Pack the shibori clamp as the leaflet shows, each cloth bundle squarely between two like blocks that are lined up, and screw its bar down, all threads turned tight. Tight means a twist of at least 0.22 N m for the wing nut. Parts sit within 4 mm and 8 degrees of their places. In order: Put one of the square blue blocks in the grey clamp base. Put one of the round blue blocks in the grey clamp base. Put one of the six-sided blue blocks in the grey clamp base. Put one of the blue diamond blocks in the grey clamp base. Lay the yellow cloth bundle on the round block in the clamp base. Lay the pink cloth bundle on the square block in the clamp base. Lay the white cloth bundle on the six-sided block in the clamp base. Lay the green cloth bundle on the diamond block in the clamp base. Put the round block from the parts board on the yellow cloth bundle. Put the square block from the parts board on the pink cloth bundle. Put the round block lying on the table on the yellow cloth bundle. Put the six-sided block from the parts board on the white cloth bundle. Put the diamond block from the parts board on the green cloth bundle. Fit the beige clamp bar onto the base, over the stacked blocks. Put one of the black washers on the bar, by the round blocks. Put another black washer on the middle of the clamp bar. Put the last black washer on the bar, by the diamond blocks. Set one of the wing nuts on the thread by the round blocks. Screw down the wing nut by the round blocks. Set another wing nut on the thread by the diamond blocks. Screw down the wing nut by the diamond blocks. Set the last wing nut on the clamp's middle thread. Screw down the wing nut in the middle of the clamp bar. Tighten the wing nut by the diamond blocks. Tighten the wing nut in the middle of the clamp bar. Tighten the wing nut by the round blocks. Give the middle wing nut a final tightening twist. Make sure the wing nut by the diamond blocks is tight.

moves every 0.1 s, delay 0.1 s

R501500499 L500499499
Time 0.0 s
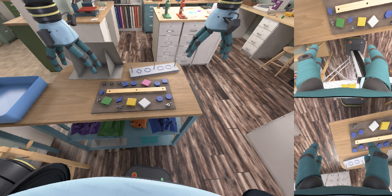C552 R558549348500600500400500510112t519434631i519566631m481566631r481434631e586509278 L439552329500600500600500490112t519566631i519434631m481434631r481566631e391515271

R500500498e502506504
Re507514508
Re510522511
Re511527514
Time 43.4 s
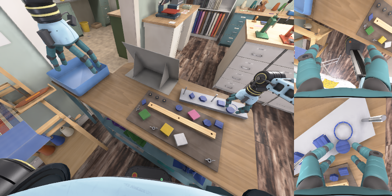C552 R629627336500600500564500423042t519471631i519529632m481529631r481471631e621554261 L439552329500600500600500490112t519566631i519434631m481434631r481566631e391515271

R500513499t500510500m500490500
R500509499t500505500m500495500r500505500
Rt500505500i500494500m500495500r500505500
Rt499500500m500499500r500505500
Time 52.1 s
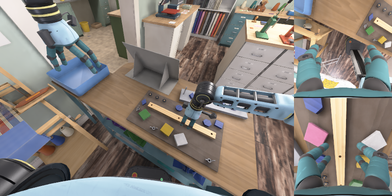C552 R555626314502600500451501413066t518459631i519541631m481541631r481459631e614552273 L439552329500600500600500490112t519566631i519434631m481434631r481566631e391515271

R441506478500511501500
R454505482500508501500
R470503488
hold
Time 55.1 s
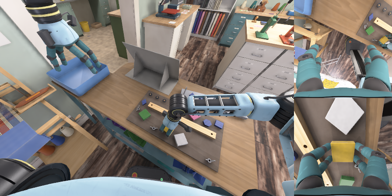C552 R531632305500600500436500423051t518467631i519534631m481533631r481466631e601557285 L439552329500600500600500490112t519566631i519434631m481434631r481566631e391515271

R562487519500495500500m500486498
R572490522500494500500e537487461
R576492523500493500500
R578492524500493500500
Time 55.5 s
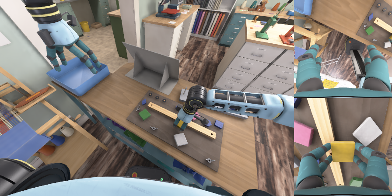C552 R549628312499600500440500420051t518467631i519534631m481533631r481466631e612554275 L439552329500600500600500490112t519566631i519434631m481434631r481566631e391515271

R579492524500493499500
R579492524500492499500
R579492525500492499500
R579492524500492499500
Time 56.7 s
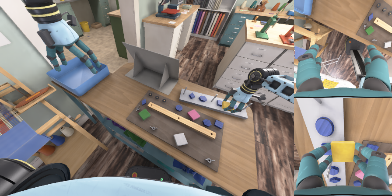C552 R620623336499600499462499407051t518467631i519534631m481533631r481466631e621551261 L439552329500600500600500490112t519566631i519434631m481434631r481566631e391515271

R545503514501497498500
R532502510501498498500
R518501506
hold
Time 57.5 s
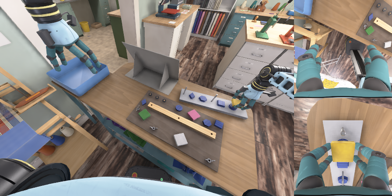C552 R639625342500600500466499406051t518467631i519534631m481533631r481466631e615554271 L439552329500600500600500490112t519566631i519434631m481434631r481566631e391515271

hold
R498499499
hold
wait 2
R498504499
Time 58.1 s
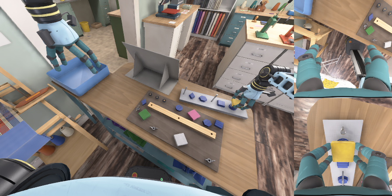C552 R638625342500600500466500406051t518467631i519534631m481533631r481466631e615554271 L439552329500600500600500490112t519566631i519434631m481434631r481566631e391515271

R498509499
R498512499
R499511499
R499508499
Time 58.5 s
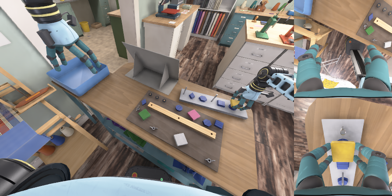C552 R638627342500600500466500406051t518467631i519534631m481533631r481466631e615555271 L439552329500600500600500490112t519566631i519434631m481434631r481566631e391515271

R499506498t500506499i500489498m500489498r500511498
Rt500502500i500496500m500496500r500504500
Rt500499500i500501500m500501500r500499500
Rt500497500i500503500m500503500r500497500
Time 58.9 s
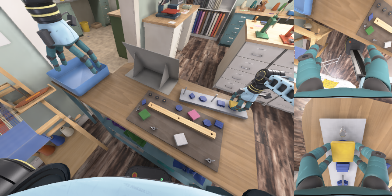C552 R638630342500600500466500406052t518466631i519534631m481533631r481466631e614556271 L439552329500600500600500490112t519566631i519434631m481434631r481566631e391515271

Rt500496500i500504500m500504500r500496500
hold
Rm500503500
Rt500499500
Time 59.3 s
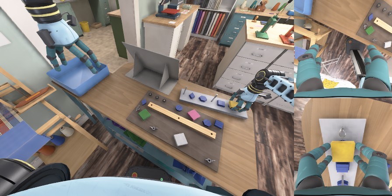C552 R638630342500600500466500406058t518463631i519537631m481536631r481463631e614556271 L439552329500600500600500490112t519566631i519434631m481434631r481566631e391515271

Ri500501500
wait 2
R499489499
R498479499
R493472498501498500500
R485471496500496500500
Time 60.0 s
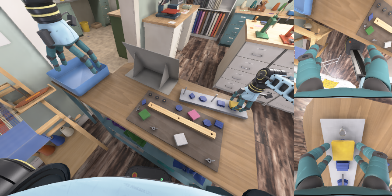C552 R638627342500600500466500406061t518462631i519539631m481539631r481461631e615555271 L439552329500600500600500490112t519566631i519434631m481434631r481566631e391515271

R471473493500492500500
R457475491500488500500t500497500i500502500m500503500r500498500
R446477488500483500500
R438479487500479501500i500502500m500502500r500498500e508488485 Le501500502
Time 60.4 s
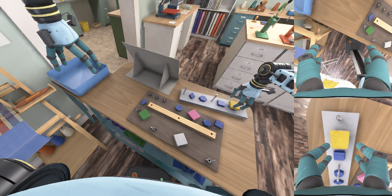C552 R633620341500600500471500404061t518462631i519539631m481539631r481461631e619551266 L439552329500600500600500490112t519566631i519434631m481434631r481566631e391515271

R436487486499476501500
R435497486499475501500
R435509486499474501500
R436517486499474501500
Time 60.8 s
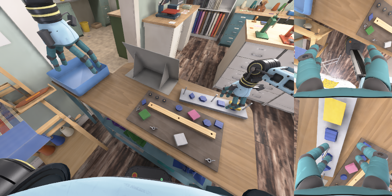C552 R611614337501600501497501400065t518459631i519540631m481541631r481460631e621548261 L439552329500600500600500490112t519566631i519434631m481434631r481566631e391515272

R436523486499474501500
R436525486500475501500
R438526486500478501500
R442524487500481501500
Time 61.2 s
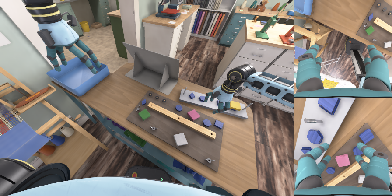C552 R591620333501600500525500403066t518459631i519541631m481541631r481460631e620550263 L439552329500600500600500490112t519566631i519434631m481434631r481566631e391515271

R450520489500485501500e489504518
R460516491500489501500
R475510493500493501500
R487505496
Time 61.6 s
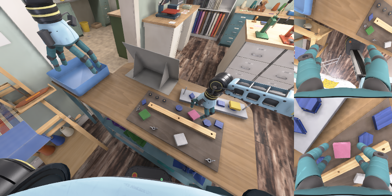C552 R575627329501600500542500409066t518459631i519541631m481541631r481460631e617552269 L439552329500600500600500490112t519566631i519434631m481434631r481566631e391515271

hold
hold
hold
hold
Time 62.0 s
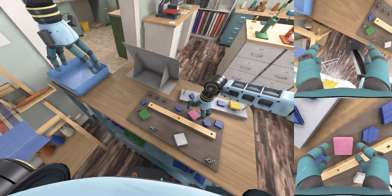C552 R571629329500600500545500411066t518459631i519541631m481541631r481460631e616552270 L439552329500600500600500490112t519566631i519434631m481434631r481566631e391515271

hold
R501500499
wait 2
R502507499
R502514498
R501519498
R501518499t500506500i500495500m500495500r500505500
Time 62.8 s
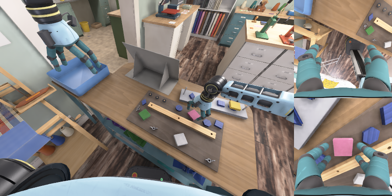C552 R572631329500600500545500411066t518459631i519541631m481541631r481460631e616553270 L439552329500600500600500490112t519566631i519434631m481434631r481566631e391515271

R500514499
R500509499i500495500m500495500r500505500
Rt500505500i500495500m500495500r500505500
Ri500495500m500495500r500505500
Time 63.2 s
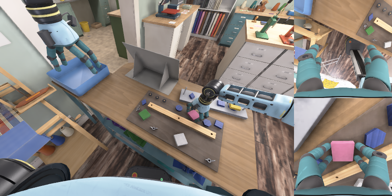C552 R572636329500600500545500411056t518464631i519537631m481537631r481464631e615555270 L439552329500600500600500490112t519566631i519434631m481434631r481566631e391515271

Rt500511498i500484497m500484497r500516497
Rt500517496i500473493m500473493r500527493
Rt500519496i500471492m500472492r500529492
Rt500516497i500475494m500475494r500524494
R501494499500501500500t500512498i500480496m500481496r500519496
R504483500t500510499i500483497m500483497r500516497
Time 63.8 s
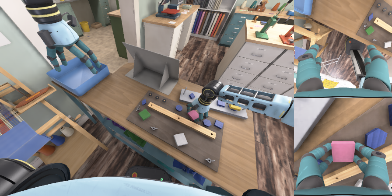C552 R572636329500600500545500411050t518467630i519534631m481533631r481467631e615555271 L439552329500600500600500490112t519566631i519434631m481434631r481566631e391515271

R515476501500505500500t500509499i500485498m500485498r500514498
R531474503500510500500t500508499i500486498m500486498r500513498
R548476502500517500500m500487498
R560479499500523500500
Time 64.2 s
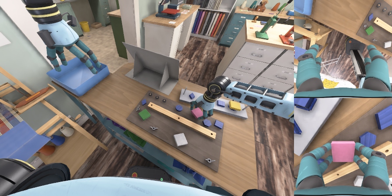C552 R576631329500600500541500409051t518467631i519534631m481534631r481467631e617553268 L439552329500600500600500490112t519566631i519434631m481434631r481566631e391515271

R566481498500527500500
R568483500500530500500
R565483508500531500500
R562484520500532499500e498495506
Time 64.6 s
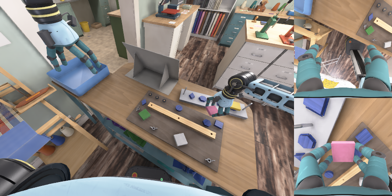C552 R596624330499600500515500401051t518467631i519534631m481534631r481467631e622552259 L439552329500600500600500490112t519566631i519434631m481434631r481566631e391515271

R555489531499530499500e490496522
R547499539500527499500
R537507540500522499500
R528511536501516499500
